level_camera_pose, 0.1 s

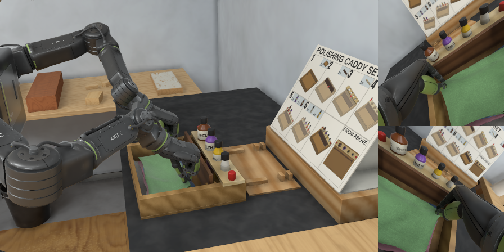R -28 529 913, 7 99 10, 97 -9 23, 0, tips 15 39 126, 17 51 126, 7 45 63, -10 43 56, -22 42 51. L -81 529 1115, 10 99 -3, -97 9 -24, 0, tips 15 -39 125, 16 -53 126, 6 -45 63, -10 -43 56, -22 -42 51. Base. Camera 591, -2 39 92, 100 5 0
R493632478507599510597491523000t500500500i500500500m500500500r500500500l500500500 L480632529510599497403509476000t500500500i500500500m500500500r500500500l500500500 B500500500

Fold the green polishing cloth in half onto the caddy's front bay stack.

R494634478509599510597489523000t501516494i502486495 L481633529512599498404511476000t501485495i502514495
